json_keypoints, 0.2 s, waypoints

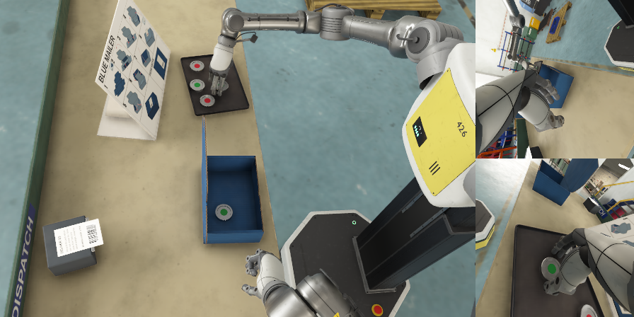R 557 -525 24, 0 0 -100, 42 91 0, 64, tips 12 11 134, 25 91 136, 7 91 135, -11 43 71. L 553 217 151, 44 -17 -88, 36 93 0, 36, tips 14 -25 134, 25 -77 136, 7 -77 135, -10 -43 72. Base. Camera 725 492 1141, -15 -52 -84, -99 10 11
{"right": {"points": [557.2, -524.8, 144.0, 539.5, -563.1, 24.1, 574.6, -487.1, 23.9], "thumb": [12.1, 10.8, 133.8], "index": [25.4, 90.7, 135.5], "middle": [7.0, 90.6, 135.3], "ring": [-11.1, 43.4, 70.8]}, "left": {"points": [500.9, 237.1, 256.6, 563.3, 243.1, 150.5, 543.2, 190.8, 150.6], "thumb": [14.3, -24.6, 134.1], "index": [25.3, -76.8, 135.5], "middle": [6.6, -76.7, 135.0], "ring": [-10.3, -43.4, 71.6]}, "base": [0.0, 0.0, 0.000]}

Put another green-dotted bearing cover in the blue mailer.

{"right": {"points": [557.4, -524.6, 139.2, 539.9, -563.5, 19.4, 575.2, -487.1, 19.0], "thumb": [12.0, 10.3, 133.7], "index": [25.4, 90.9, 135.6], "middle": [6.9, 90.0, 135.3], "ring": [-11.1, 43.2, 70.2]}, "left": {"points": [500.6, 237.2, 256.7, 563.0, 243.2, 150.6, 542.9, 190.8, 150.8], "thumb": [14.0, -24.2, 134.0], "index": [25.2, -76.3, 135.4], "middle": [6.6, -76.0, 135.2], "ring": [-10.5, -43.2, 72.0]}, "base": [0.1, 0.0, 0.000]}
